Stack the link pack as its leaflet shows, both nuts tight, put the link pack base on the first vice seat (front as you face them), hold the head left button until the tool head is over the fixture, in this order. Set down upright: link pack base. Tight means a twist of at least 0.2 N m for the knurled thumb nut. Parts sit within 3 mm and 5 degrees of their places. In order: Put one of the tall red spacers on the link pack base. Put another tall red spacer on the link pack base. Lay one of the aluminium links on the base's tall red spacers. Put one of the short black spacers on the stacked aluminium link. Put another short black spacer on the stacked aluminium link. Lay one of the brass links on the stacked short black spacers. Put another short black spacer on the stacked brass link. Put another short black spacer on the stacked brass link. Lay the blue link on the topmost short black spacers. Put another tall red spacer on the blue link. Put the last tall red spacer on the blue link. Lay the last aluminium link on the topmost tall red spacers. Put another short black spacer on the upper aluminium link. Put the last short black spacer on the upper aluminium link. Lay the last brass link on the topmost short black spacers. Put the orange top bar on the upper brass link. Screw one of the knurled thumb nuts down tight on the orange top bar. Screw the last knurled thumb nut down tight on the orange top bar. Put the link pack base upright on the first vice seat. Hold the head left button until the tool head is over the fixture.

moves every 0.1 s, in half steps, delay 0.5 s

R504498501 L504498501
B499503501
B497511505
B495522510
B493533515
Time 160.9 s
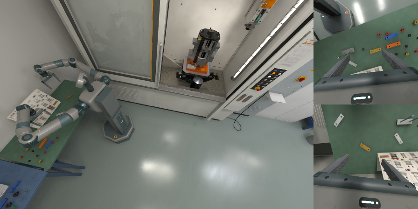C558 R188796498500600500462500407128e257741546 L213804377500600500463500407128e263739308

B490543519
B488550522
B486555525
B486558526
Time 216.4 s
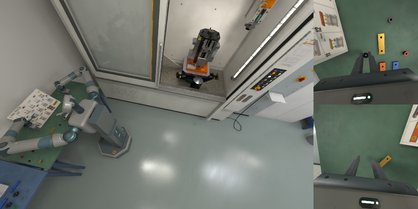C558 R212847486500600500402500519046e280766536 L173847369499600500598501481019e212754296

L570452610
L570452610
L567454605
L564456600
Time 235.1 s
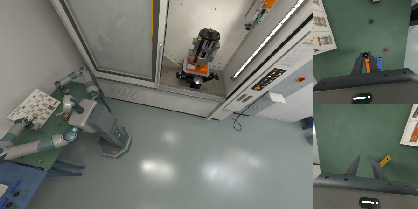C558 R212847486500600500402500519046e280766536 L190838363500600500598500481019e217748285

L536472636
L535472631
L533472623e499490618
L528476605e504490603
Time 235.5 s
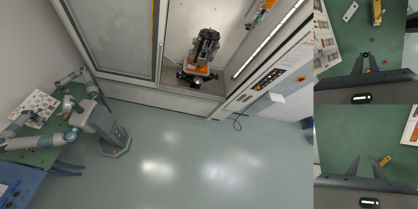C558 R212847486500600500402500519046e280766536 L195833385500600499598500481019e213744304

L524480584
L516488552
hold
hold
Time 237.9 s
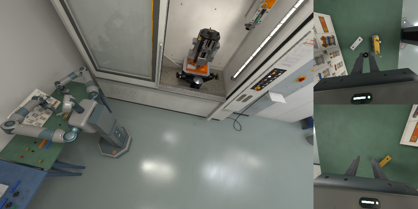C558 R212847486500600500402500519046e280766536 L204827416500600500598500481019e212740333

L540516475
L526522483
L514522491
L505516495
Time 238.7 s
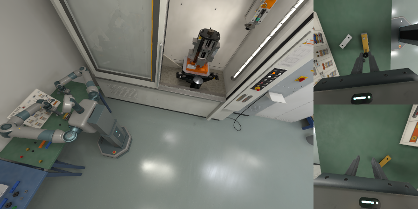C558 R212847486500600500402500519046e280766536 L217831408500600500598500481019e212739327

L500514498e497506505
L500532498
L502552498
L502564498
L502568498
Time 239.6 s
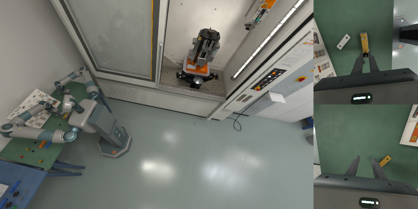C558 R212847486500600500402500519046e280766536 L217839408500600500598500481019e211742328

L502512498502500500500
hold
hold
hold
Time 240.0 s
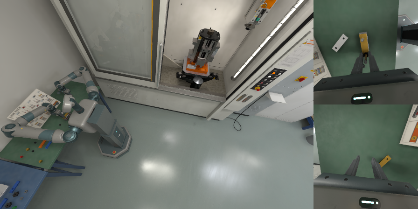C558 R212847486500600500402500519046e280766536 L218848408500600500598500481031e209748330

R500490467500500500491 L498478479
R497484434 L494460458e508472459
R494476397 L492458419
R493470372 L494472385
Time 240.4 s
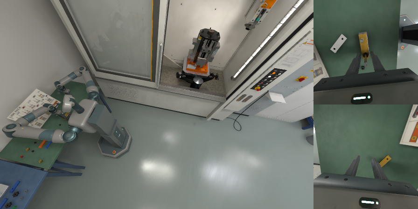C558 R212847486500600500402500519046e280766536 L218850408500600500598500481039e209749330

R491466358500498500500e414478432 L503488360
R493466352e411472423 L511498351
R493466350e411470415 L518502349
R493468352 L524504348
R493468352 L526506348e547508354
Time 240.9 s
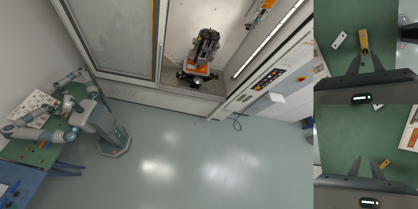C558 R211845476500600500402500519037e273764531 L217845401500600500598500481039e210745319

R493466352 L528508349e555512354
R493466350 L527508352e563518356
R493466350 L528506359e570524363
R493468352 L524506378e568524383
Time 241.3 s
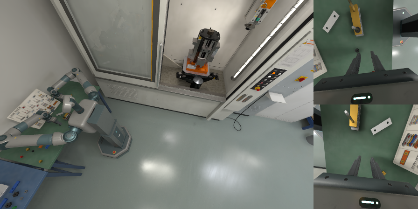C558 R210840453500600500402500519037e259759518 L218845378500600501598500481039e215745296

R493470352 L519504404
R492476354 L514502440
R492488356
R494520366
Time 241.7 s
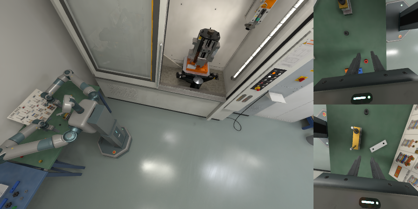C558 R208835430500600500402500519037e246755501 L222846354500600501598501481039e225747272

R496556385 L502498498
R498592418e465552418
R499612451e475564450
R502610480
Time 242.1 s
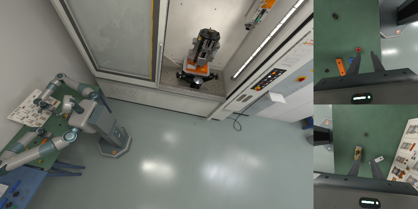C558 R207830406500600500402500519037e237752482 L224847339500600501598500481039e233750259

R503592495
R502558500
R504530501
R502510500
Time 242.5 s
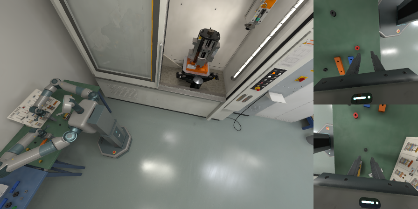C558 R206840388500600501402500519037e231759467 L225847338500600501598500481039e233750259

hold
hold
hold
hold
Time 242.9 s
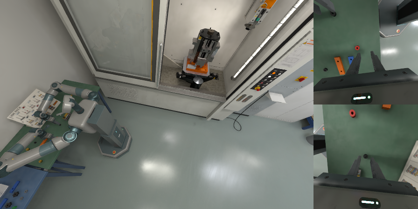C558 R206853387500600500402500519037e230766466 L225847338500600500598500481039e233750259

hold
R504498503 L504498503
R503498505 L503498505
hold
hold
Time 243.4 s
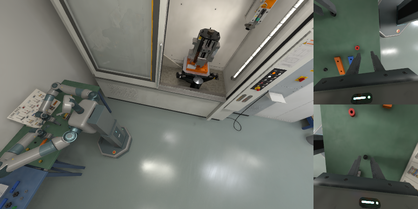C558 R206854386500600500402500519037e230766466 L225847338500600500598500481039e233750259

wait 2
R504518503
R504538503
R505548503
R504544503 L502498502
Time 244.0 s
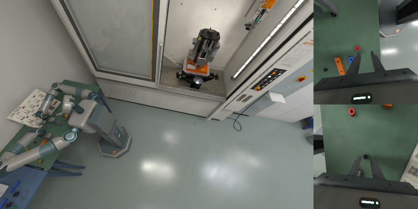C558 R206854387500600500402500519037e230766466 L225847339500600500598500481039e233750259

R504530501
hold
R502504502
R502500502500500500475
R502498502
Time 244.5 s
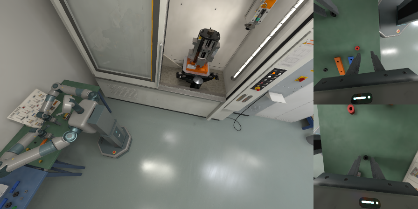C558 R206860387500600500402500519037e229770466 L225847339500600500598500481039e233750259

hold
hold
hold
R502498500500500500492
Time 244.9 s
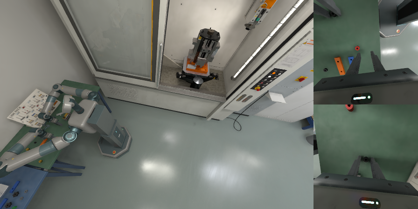C558 R206863387500600500402500518037e229772466 L225847339500600501598500481039e233750260

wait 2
R503474507
R502448513
R499422535
R499410555
R497408577
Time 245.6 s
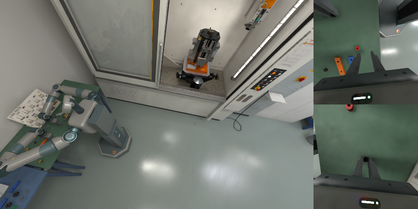C558 R206863387500600500402500519019e229772466 L225847339500600500598500481039e233750260

R497408589
R497412597
R497416599e541450580
R497420597
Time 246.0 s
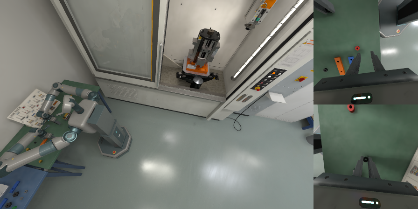C558 R206853391500600500402500518019e231766470 L225847339500600501598500481039e233750260

R498424591
R499436577
R500448563
R500468541
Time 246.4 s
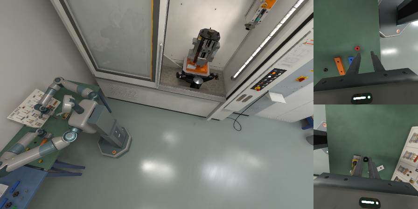C558 R204839405500600500402500519019e236758483 L225847339500600501598500481039e233750259

hold
hold
hold
hold
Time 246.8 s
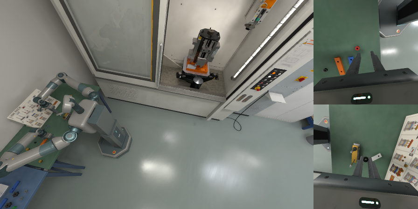C558 R204829418500600500402500519019e243752494 L225847339500600501598500481039e233750259

hold
hold
hold
R518498503
R535498507
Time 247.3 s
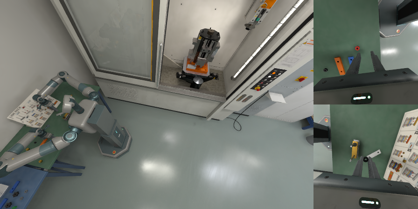C558 R203827421500600500402500519019e244751495 L225847339500600500598500481039e233750259

R553500510
R565500513
R569502514
R567504513
R557512511
R543516509
R527522505e504508511
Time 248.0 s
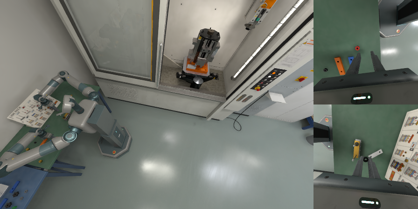C558 R209827422500600500402500518019e246750499 L225847339500600501598500481039e233750259

R516522503
hold
hold
hold
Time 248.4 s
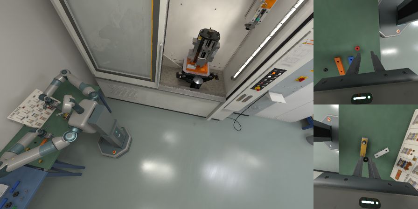C558 R218828424500600500402500518019e249751503 L225847339500600501598500481039e233750259

hold
hold
R502516500
R502534500
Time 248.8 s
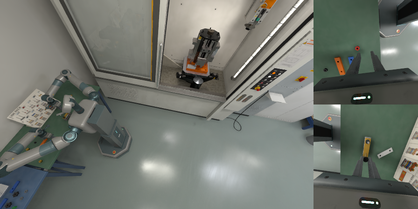C558 R220831424500600500402500519019e249752503 L225847339500600500598500481039e233750259

R502554500
R502564502
R502566500500500502500
R504564501
R504554501
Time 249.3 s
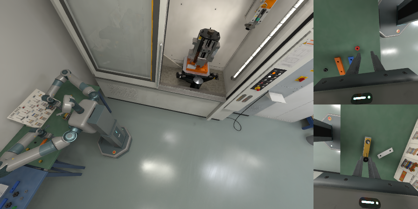C558 R220833424500600500402500519019e248753503 L225847339500600500598500481039e233750259

R502540500500500502520
R502524500e495512495
hold
hold
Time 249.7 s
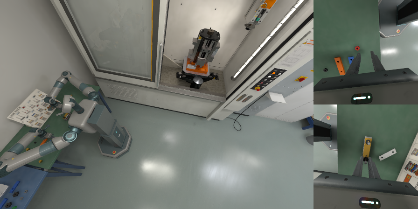C558 R220843424500600500402500519019e246759503 L225847339500600500598500481039e233750259

hold
hold
R505478515 L482504490500500500505
R508462534 L460512478
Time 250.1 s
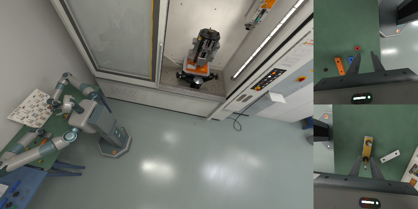C558 R221849424500600500402500519039e246762503 L225847339500600500598500481039e233750259

R509460569 L436520463
R509474600 L419524455e512544472
R502488623 L412526450498502502500e509548473
R494498635 L414526452e506542479
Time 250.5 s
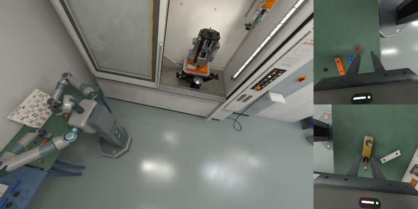C558 R221849424500600500402500519039e246762503 L224847339500600500598500481044e233750259

R485502638 L425522457e502530490
R479504639 L440518466e502518492
R477506638 L462510476e498508502
R475506638
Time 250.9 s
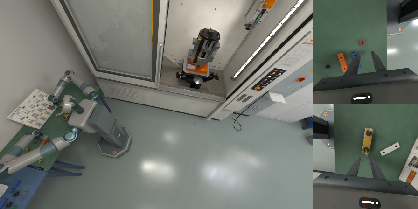C558 R221844437499600500402499518039e255760514 L212851332501600501598499481044e235756255

R476508634
R477506626 L498500500
R481506608e543510529
R485504587e529504518
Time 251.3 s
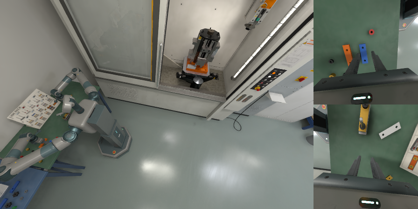C558 R218845459500600499402500518039e268762527 L202854326500600500598500480044e236760253

R491502557
hold
hold
hold
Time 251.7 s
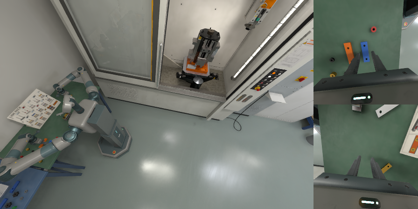C558 R214846479500600499402500519039e278765534 L201854326500600500598500480044e236760253

hold
hold
hold
hold
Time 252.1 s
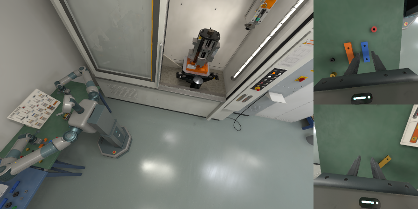C558 R212847486500600500402500518039e280765536 L201854326500600500598500480044e236760253

R501498496 L502498498
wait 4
L502518500
L502538500
L502548500
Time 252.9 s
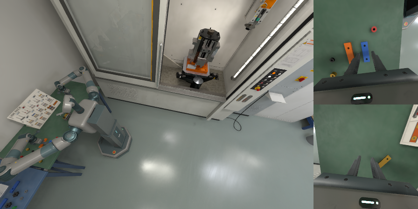C558 R212847486500600500402500519039e280765536 L201854326500600500598500480044e236760253

L500544498
L500528498
L502514500
hold
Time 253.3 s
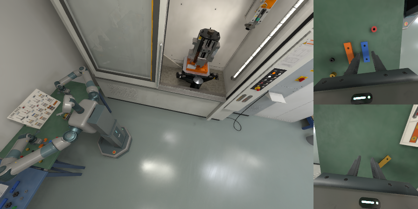C558 R212847486500600500402500519039e280765536 L201857326500600500598500480044e235761253

L504500501502500500470
hold
hold
L502498500500500500500
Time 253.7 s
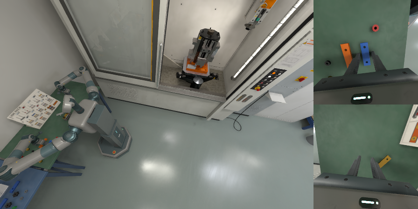C558 R212847486500600500402500519039e280765536 L200863325500600500598500480044e234764254

hold
hold
L501472506
L502448519
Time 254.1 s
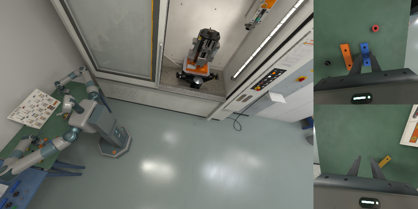C558 R212847486500600500402500519039e280765536 L201863326500600500598500480027e234764253

L502430551e476458538
L504428584e457452565
L507436611e441450590
L505444627
L507452632
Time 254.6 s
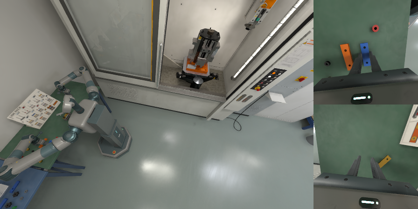C558 R212847486500600500402500519039e280765536 L200861326500600500598500480027e234763254

L508454636
L508456636e445468622
L508458636e453466625
L508458636
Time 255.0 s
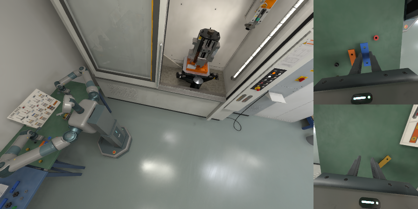C558 R212847486500600500402500519039e280765536 L201851339500600500598500480027e227755265

L508458636502498500500
L508458636
L508458636
L508458636e482480631
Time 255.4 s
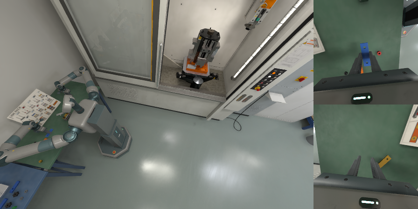C558 R212847486500600500402500519039e280765536 L201844360500600499598500481027e218749284

L506458634e489480630
L507458630e495482627
L506462624
L506466605
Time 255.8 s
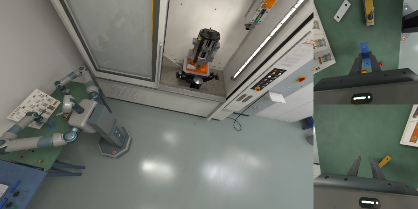C558 R212847486500600500402500519039e280765536 L202837382500600500598500481027e212745304

L506472585
L504482552
hold
hold
